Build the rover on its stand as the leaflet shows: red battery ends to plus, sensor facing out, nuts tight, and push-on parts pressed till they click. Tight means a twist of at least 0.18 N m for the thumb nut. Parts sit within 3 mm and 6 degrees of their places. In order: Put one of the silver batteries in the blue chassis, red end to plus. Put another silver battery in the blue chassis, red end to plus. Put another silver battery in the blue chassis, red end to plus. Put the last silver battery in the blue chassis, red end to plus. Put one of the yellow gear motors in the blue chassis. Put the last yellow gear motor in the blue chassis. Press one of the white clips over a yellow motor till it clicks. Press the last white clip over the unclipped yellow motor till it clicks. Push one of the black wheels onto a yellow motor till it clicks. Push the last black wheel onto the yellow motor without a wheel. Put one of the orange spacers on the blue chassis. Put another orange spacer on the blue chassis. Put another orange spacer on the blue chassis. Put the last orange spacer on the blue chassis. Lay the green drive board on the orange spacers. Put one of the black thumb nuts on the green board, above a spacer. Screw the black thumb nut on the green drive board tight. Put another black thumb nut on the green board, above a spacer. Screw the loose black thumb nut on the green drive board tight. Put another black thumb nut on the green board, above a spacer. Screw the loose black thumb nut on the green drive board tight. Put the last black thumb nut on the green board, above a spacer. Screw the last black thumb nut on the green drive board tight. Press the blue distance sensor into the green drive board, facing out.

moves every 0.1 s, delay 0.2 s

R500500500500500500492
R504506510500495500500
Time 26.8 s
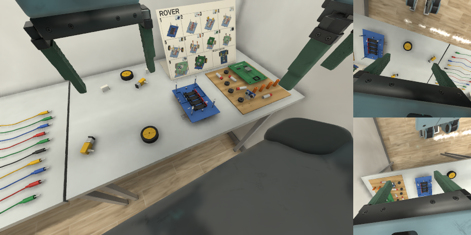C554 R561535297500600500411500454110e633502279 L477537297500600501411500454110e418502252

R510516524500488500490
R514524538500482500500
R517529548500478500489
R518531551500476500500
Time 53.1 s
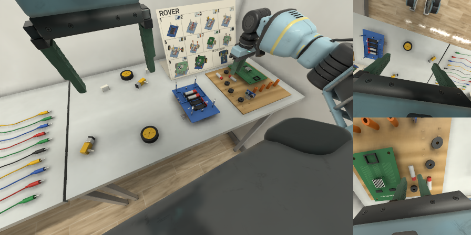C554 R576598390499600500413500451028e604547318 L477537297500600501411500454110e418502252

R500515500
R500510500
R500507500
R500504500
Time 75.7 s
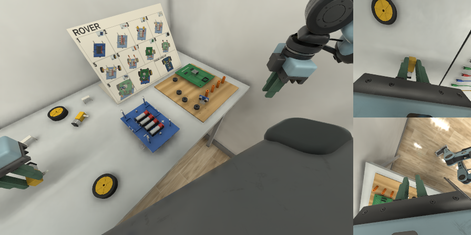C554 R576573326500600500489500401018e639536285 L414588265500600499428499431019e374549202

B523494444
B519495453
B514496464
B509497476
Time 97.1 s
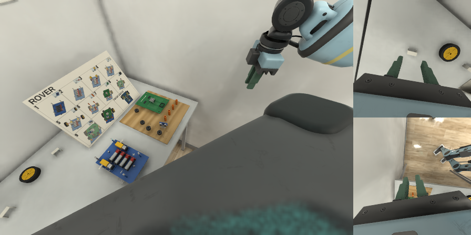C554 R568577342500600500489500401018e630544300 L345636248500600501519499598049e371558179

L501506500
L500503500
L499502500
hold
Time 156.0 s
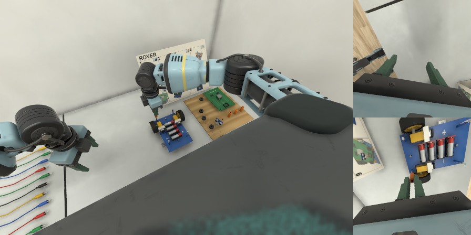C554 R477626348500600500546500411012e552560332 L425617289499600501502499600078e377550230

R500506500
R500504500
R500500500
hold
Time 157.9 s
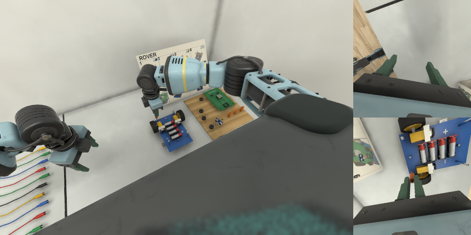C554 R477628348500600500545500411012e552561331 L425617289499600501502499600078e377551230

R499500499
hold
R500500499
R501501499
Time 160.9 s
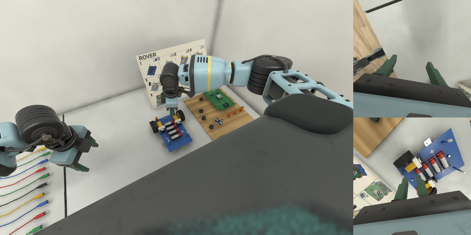C554 R501628351500600500498500400025e575560331 L425617289499600501502499600078e377551230

R564500509499538500500
R564499509500538500500
R563499508500537500500e544487477
R564499508499538500500e540486476
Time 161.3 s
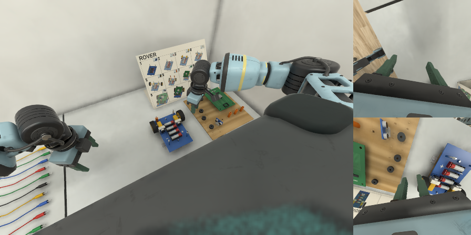C554 R529627355500600500443500418025e599558324 L425617289499600501502499600078e377550230

R563499509499538500503e536488475
R562501509500538499500e531489475
R558502509500537499500
R545506506500527500500
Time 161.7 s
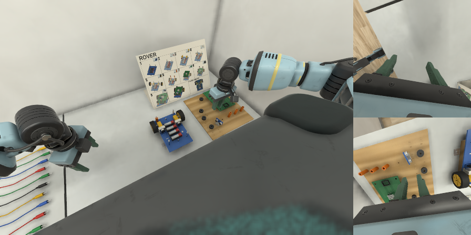C554 R557627359499600500407499463028e617553313 L425617289499600501502499600078e377550230

R530512504500515500500
R515513502500507500500
R505512500
R500510500
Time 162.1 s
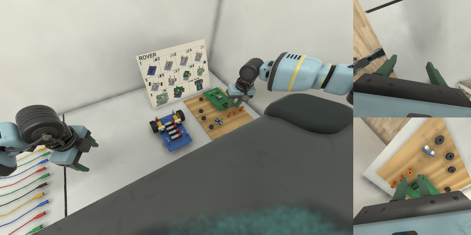C554 R577630362499600500400499503028e625550306 L425617289499600501502499600078e377551230

R499508500
R499505500
R500503500
R500501500
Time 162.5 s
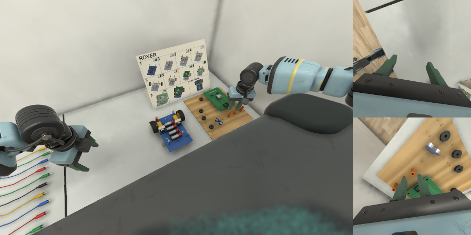C554 R578634362499600500400499505028e624552307 L425617289499600501502499600078e377551230

hold
hold
R500510501
R499519502
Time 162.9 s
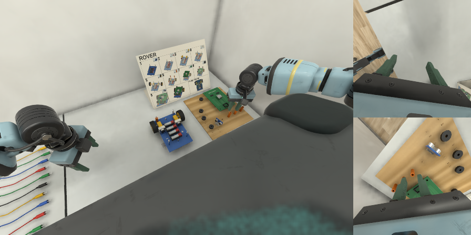C554 R578635362499600500400499505028e624552307 L425617289499600501502499600078e377551230

R500519501500499499500
R500514501
R500510500500500500500
R500507500
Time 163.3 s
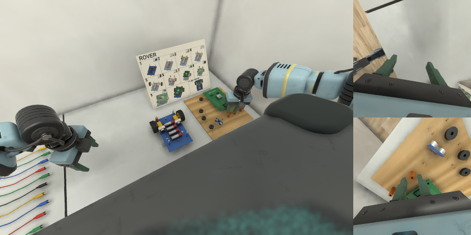C554 R578642363500600500400500504028e623554308 L425617289499600501502499600078e377551230

R500504500
R500503500
hold
hold
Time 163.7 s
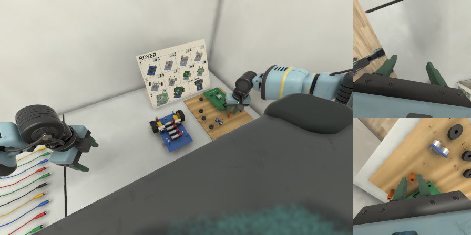C554 R578645363500600500400500504028e622556309 L425617289499600501502499600078e377551230

hold
R500500499500500500472
hold
R500500500
hold
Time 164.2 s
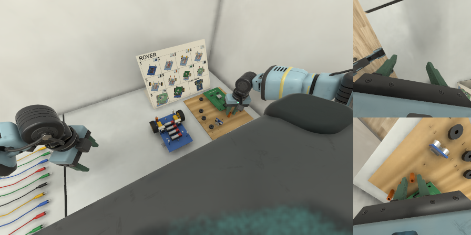C554 R578645363500600500400500504018e622556309 L425617289499600501502499600078e377551230

hold
hold
R499494500
R497484500
R487476500500504500500
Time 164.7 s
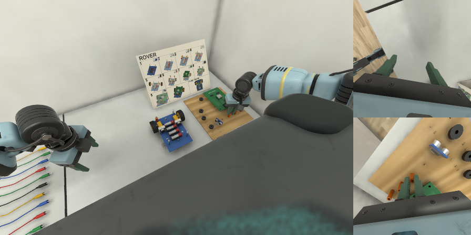C554 R578645363500600500400500504012e622556309 L425617289499600501502499600078e377551230

R469473499500512500500
R454476498500518500500e485499515
R446480499500521500500
R443483499500522500500
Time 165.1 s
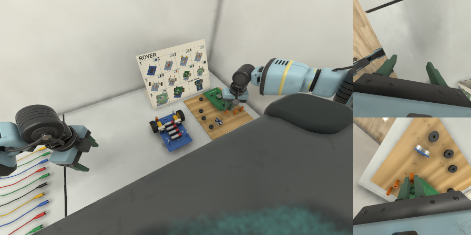C554 R569634362500600500401500516012e621554310 L425617289499600501502499600078e377551230

R442483498500522500500
R442484498500522500500
R442484499500522501500e462503522
R443484498500522501500
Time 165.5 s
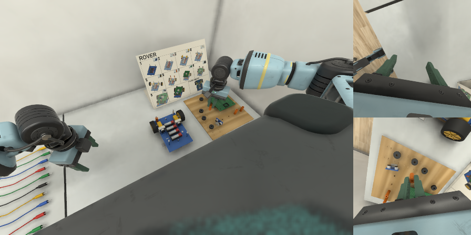C554 R544626361500600500412500547012e610556319 L425617289499600501502499600078e377550230

R442483498500522500500
R442484498500522500500
R444485498501523500500
R451490498501520500500e457499509
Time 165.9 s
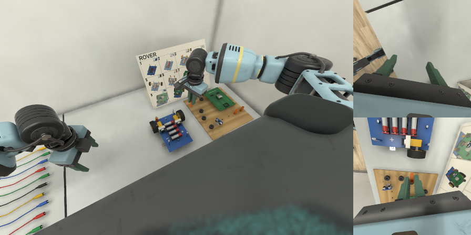C554 R519619360500600499432500573012e592557328 L425617289499600501502499600078e377550230

R463499499500514500500e466500505
R478508499500508501500e479504502
R491513499
R498511500
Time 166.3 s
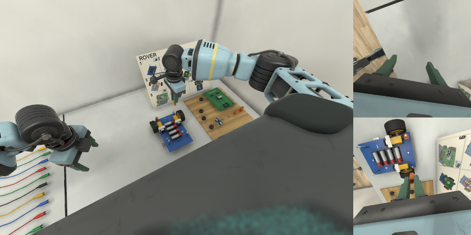C554 R500617360500600499453500588012e573558332 L425617289499600501502499600078e377550230

R500508500
R500506500
hold
R501502500
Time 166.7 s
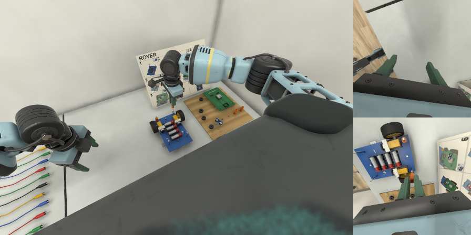C554 R498621360499600500455500589012e571561332 L425617289499600501502499600078e377551230

hold
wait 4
R500501500
R500504500
R499505499
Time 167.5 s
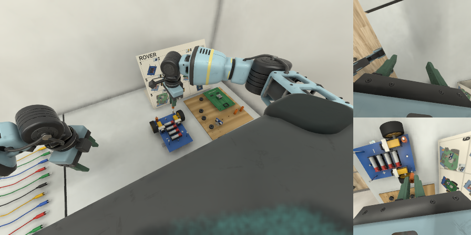C554 R498622360499600500454500589012e571561332 L425617289499600501502499600078e377551230

R499505499
R500505500
R501505500
R500504500
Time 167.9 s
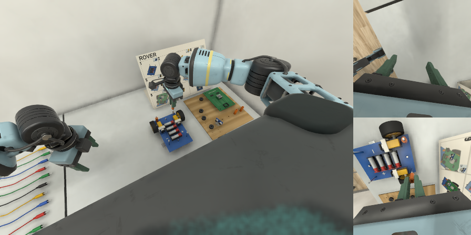C554 R498623359499600500454500589012e570562332 L425617289499600501502499600078e377551230

R500504500
R500504500
R500505500
R500506500
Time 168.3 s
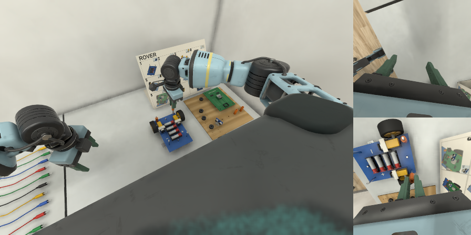C554 R498625359499600500454500589012e570563331 L425617289499600501502499600078e377551230

R500506500
R500505500
R500504500
hold
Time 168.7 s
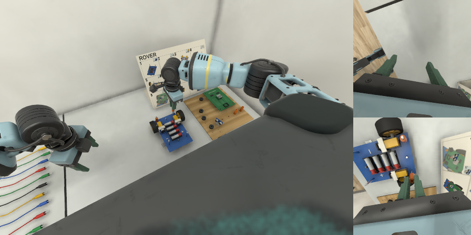C554 R498628360499600500455500589012e570564331 L425617289499600501502499600078e377551230

hold
R500505500
R500510500
R500514499
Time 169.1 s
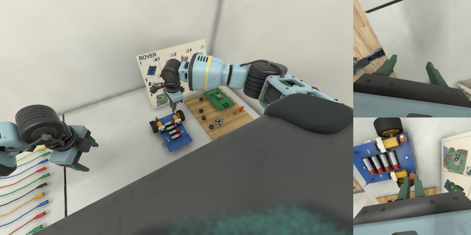C554 R498629360499600500455500589012e570564331 L425617289499600501502499600078e377551230

R500514500
R500512500
R500509500
R500507500
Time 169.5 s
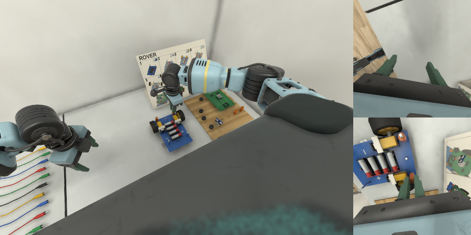C554 R498634359499600500455500589012e569567330 L425617289499600501502499600078e377551230

R500505500500500500510
hold
hold
hold
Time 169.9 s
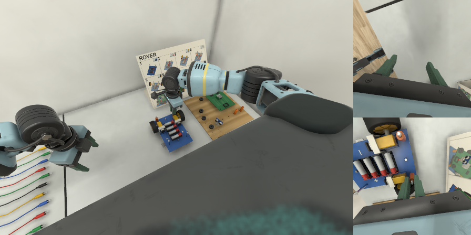C554 R498638359499600500455500589018e569569330 L425617289499600501502499600078e377551230

R500498500
R502488500e503491503
R508477501500499500500
R527477503500492500500
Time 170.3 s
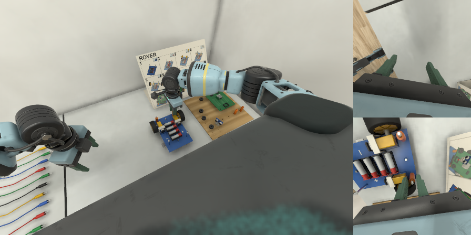C554 R498637359499600500455500589022e569569330 L425617289499600501502499600078e377550230

R547484504500484499500
R559491506500480500500
R563496506499478500503
R564499505499478499500e549487485
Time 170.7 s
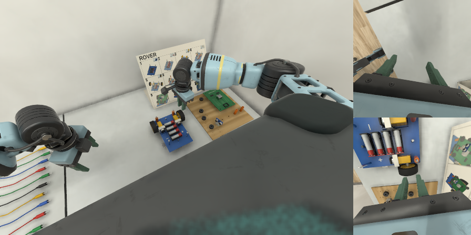C554 R513628361499600501441499581022e580563330 L425617289499600501502499600078e377551230

R563499506500479500500e546486482
R564499506500479500500e543487479
R565498506500479499500
R564499505499479499500
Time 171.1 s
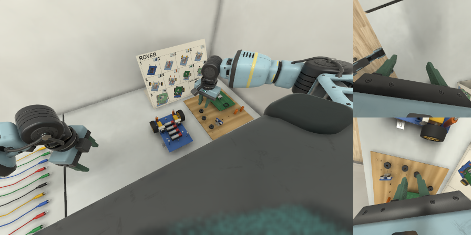C554 R541627363499600500418499557025e602558323 L425617289499600501502499600078e377551230

R563499506499478500503
R564499507500478500500
R561501506500479499500
R549506505500483499500
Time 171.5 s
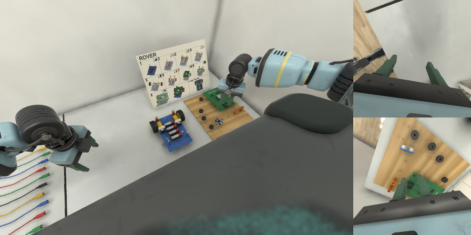C554 R569627366499600500404499528028e618553312 L425617289499600501502499600078e377551230

R533511503500489500500
R517513501500495500500
R506513500
R500511500
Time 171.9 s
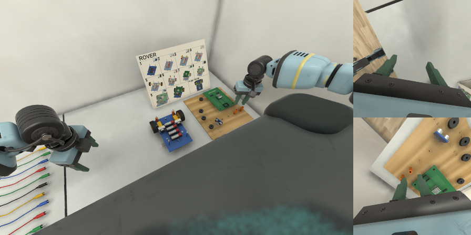C554 R588630368499600500400499507028e626550306 L425617289499600501502499600078e377551230

R499507500
R500504500
R500503500
hold
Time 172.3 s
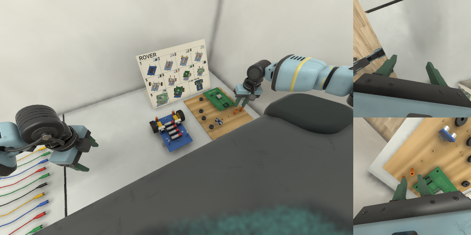C554 R588634368500600500400500506028e625551306 L425617289499600501502499600078e377551230

hold
hold
R499510500
R499520500
R500520500
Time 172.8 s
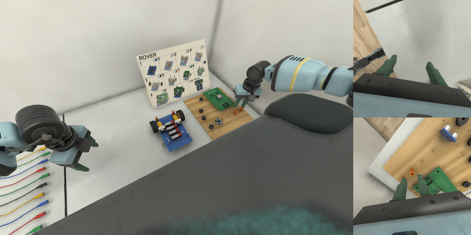C554 R588635368500600500400500506028e625552306 L425617289499600501502499600078e377551230

R501514500
R500510500
R500508499
R500505500
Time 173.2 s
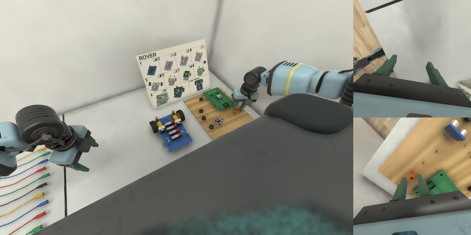C554 R588642368500600500400500506028e623554307 L425617289499600501502499600078e377551230

R500502500
R500501500
hold
hold
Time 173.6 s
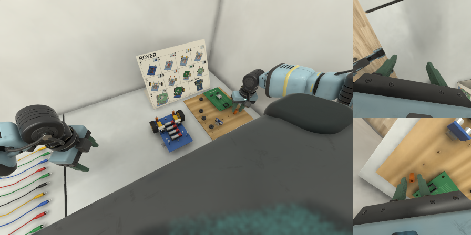C554 R588645368500600500400500506028e622555308 L425617289499600501502499600078e377551230

hold
R500500500500500500472
hold
hold
hold
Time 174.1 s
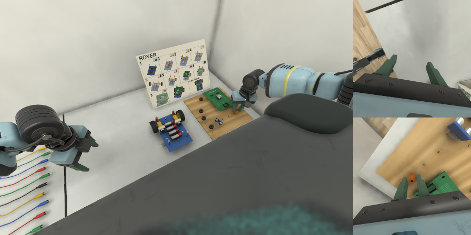C554 R588645368500600500400500506017e622555308 L425617289499600501502499600078e377551230

hold
hold
R499494500
R498483499
R490477495500492500500
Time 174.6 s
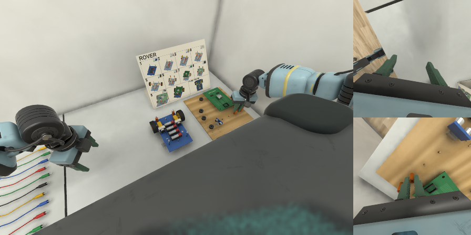C554 R588645368500600500400500506012e622555308 L425617289499600501502499600078e377551230

R479479488499479500500
R467483481499466500500e500492502
R455485475500455501500e497496504
R447486471500449501500e493501507
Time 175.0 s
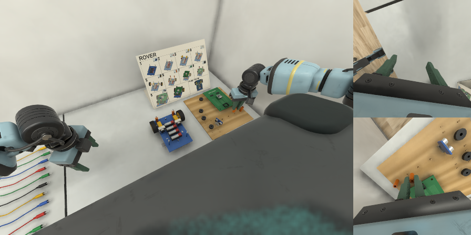C554 R582636364500600500401500485012e624553307 L425617289499600501502499600078e377551230

R445487469499447500500e488503512
R444487469500447500500
R444486469500447500500
R445486469499447500500
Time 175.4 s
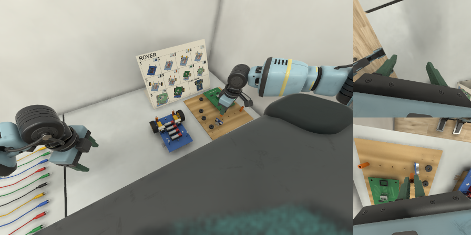C554 R559630351500600500440500420012e621552310 L425617289499600501502499600078e377550230

R446486470499447501500
R445486469500447501500e465504523
R445487469500447500500e458502525
R445486469500447500500e453502524
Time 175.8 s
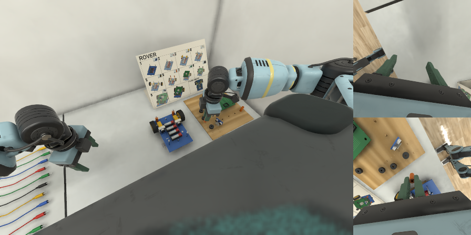C554 R535623338499600500517500401012e611555318 L425617289499600501502499600078e377550230

R445487469500447500500e449502521
R448487471500448501500e448501517
R452489473499450501500e450499514
R462495478500460500500e457500509
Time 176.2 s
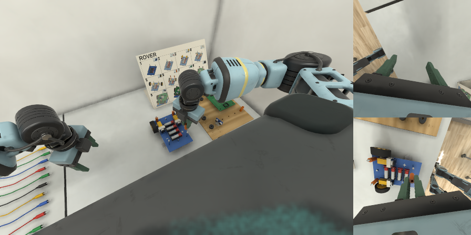C554 R511618324500600500583500445012e590556328 L425617289499600501502499600078e377551230

R473502484500475500500e468502504
R483508490500487501500
R493513496500495501500
R499512500
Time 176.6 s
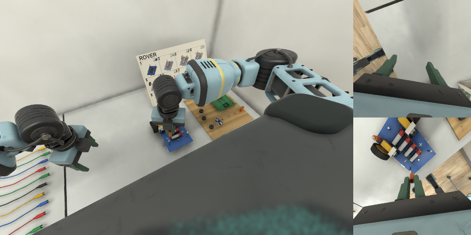C554 R496616316500600500600500493012e572556333 L425617289499600501502499600078e377550230

R501509501
R501506500
R500503500
R500502500
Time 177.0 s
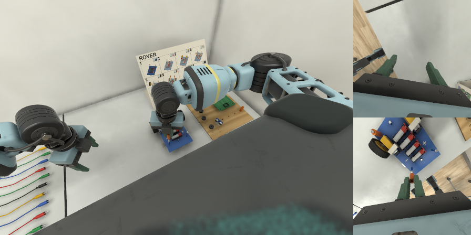C554 R495621315500600500600500495012e570559332 L425617289499600501502499600078e377551230

R500501500
hold
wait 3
R500501500
R500503501
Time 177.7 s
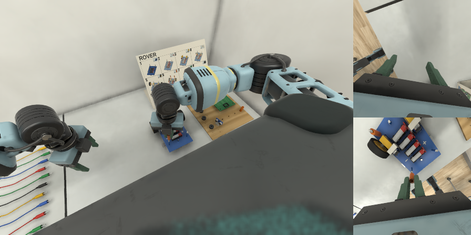C554 R495622315500600500600500495012e570559332 L425617289499600501502499600078e377550230

R499505501
R499506501
R500506500
R501505499
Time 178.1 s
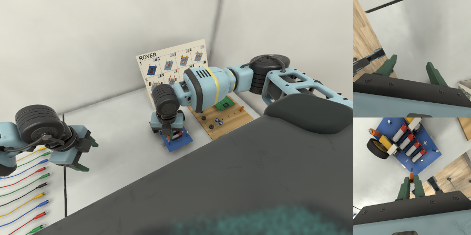C554 R495623316500600500600500495012e570560332 L425617289499600501502499600078e377551230

R500504499
R500504500
R500504500
R500505500
